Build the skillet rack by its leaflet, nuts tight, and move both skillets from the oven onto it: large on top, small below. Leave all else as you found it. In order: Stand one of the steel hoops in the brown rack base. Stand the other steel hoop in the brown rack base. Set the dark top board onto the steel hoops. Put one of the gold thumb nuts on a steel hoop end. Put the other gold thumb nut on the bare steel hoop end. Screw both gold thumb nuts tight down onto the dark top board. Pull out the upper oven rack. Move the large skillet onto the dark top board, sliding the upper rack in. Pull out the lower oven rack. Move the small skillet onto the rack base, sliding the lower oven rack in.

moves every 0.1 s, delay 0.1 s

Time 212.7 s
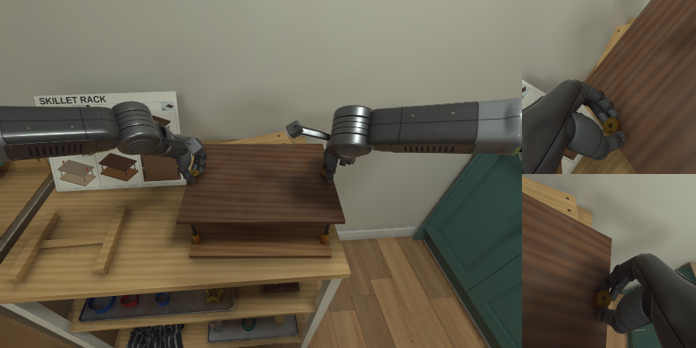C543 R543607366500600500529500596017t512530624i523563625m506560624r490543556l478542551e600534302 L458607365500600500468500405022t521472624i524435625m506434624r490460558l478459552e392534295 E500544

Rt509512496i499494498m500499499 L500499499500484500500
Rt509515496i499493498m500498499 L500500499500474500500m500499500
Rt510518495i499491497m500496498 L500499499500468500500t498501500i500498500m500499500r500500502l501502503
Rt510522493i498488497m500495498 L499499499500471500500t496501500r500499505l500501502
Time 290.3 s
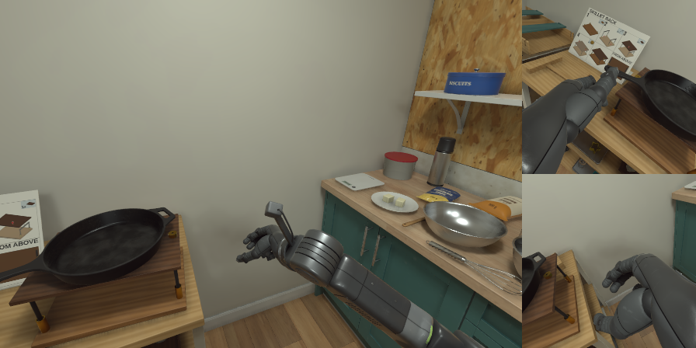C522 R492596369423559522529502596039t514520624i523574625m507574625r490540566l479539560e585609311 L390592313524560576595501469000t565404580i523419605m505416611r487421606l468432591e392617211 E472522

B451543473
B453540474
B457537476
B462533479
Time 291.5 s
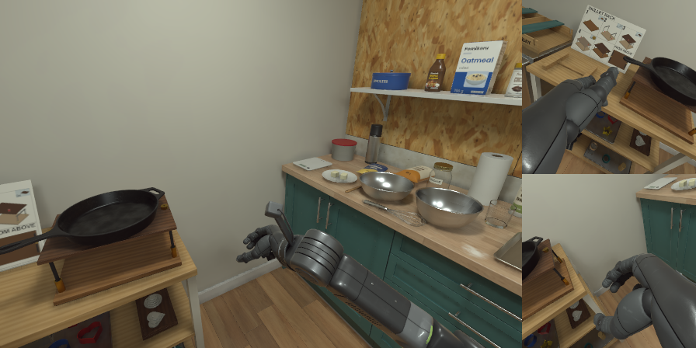C522 R492596370423559522529502596039t514520624i523574625m507574625r490540566l479539560e586609311 L391592313524560576595501469000t565404580i523419605m505416611r487421606l468432591e393617211 E472522

B482491487
B475487483
B469484479
B464481475
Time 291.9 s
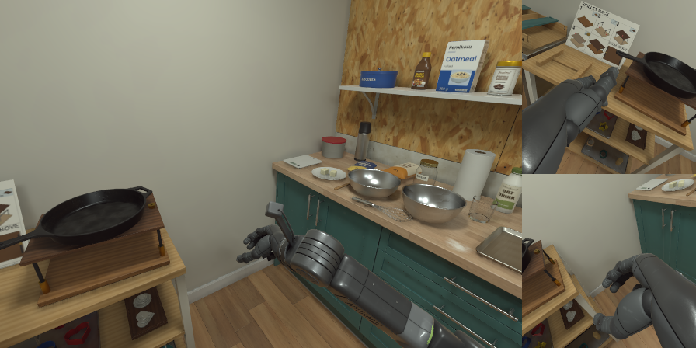C522 R492596369423559522529502596039t514520624i523574625m507574625r490540566l479539560e586609310 L391592312524560576595501469000t565404580i523419605m505416611r487421606l468432591e392617211 E472522

B459479471
B454477468
B450475466
B445472462
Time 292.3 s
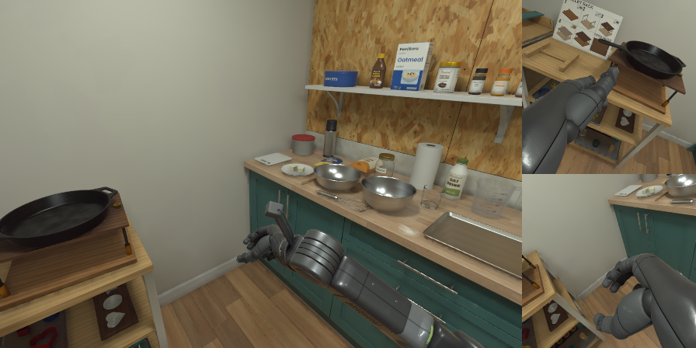C522 R492596369423559522529503596039t514520624i523574625m507574625r490540566l479539560e589609307 L391592313524560576595501469000t565404580i523419605m505416611r487421606l468432591e395617210 E472522

B442471460
B440470458
B438469457
B434468454
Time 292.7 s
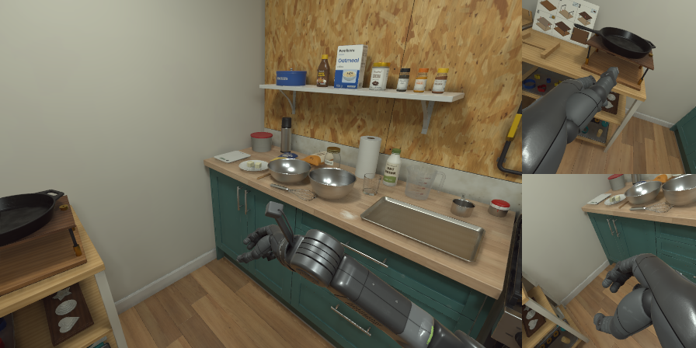C522 R492596369423559522529502596039t514520624i523574625m507574625r490540566l479539560e590609307 L391592313524560576595501469000t565404580i523419605m505416611r487421606l468432591e395617210 E472522

B434468455
B433467454
B433467453
B434468454
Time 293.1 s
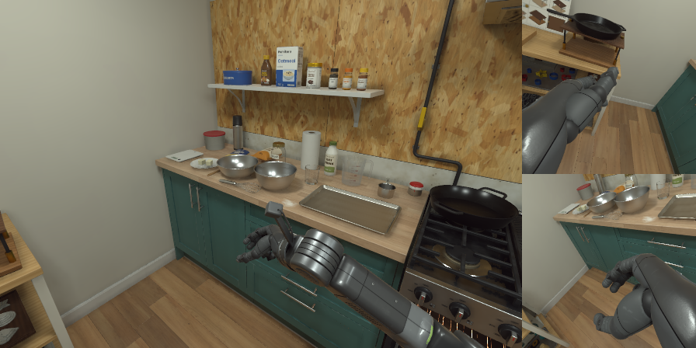C522 R492596369423559522529502596039t514520624i523574625m507574625r490540566l479539560e584609311 L390592313524560576595501469000t565404580i523419605m505416611r487421606l468432591e391617211 E472522

B435468455
B438469457
B441470459
B444472461
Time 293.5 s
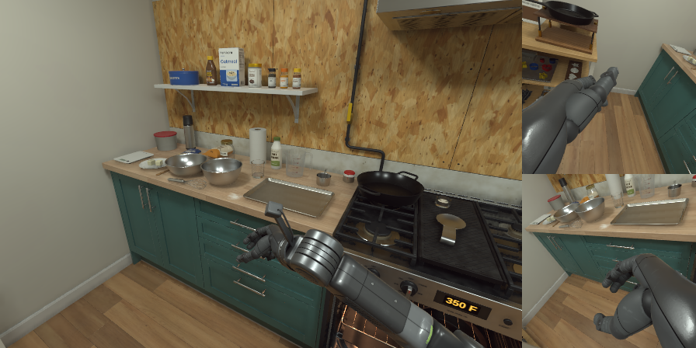C522 R492596370422559522529502596039t514520624i523574625m507574625r490540566l479539560e584609311 L390592313524560576595501469000t565404580i523419605m505416611r487421606l468432591e391617211 E472522

B446473463
B450475465
B456477469
B461480473
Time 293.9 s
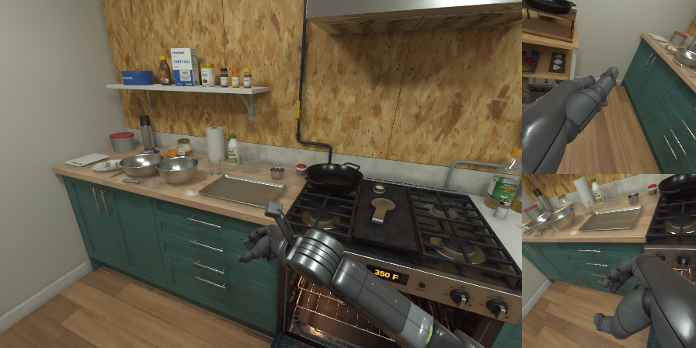C522 R492596370422559522529502596039t514520624i523574625m507574625r490540566l479539560e587609309 L390592313524560576595501469000t565404580i523419605m505416611r487421606l468432591e393617211 E472522

B466483477
B472486480
B478488484
B484491489
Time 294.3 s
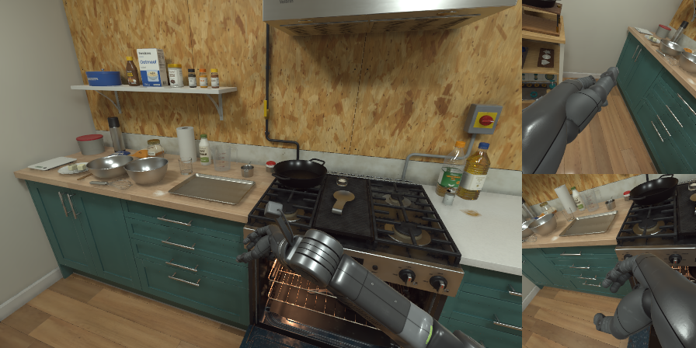C522 R492596370422559522529502596039t514520624i523574625m507574625r490540566l479539560e584609311 L390592313524560576595501469000t565404580i523419605m505416611r487421606l468432591e391617212 E472522

B490494493
hold
hold
hold
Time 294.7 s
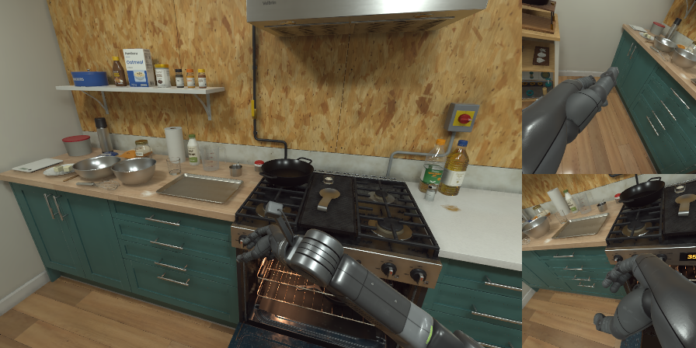C522 R492596370422559522529502596039t514520624i523574625m507574625r490540566l479539560e584609311 L390592313524560576595501469000t565404580i523419605m505416611r487421606l468432591e391617212 E472522

hold
hold
hold
B500499499
